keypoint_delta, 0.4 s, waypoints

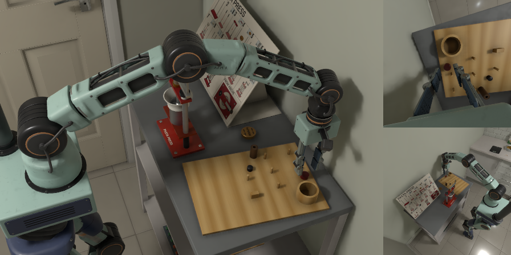R 306 1028 875, 0 100 0, -94 0 -35, 40. Base. Camera 1089, -1 71 71, 100 1 0

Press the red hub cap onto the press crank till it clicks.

R500529500500500500500500500 B500500500
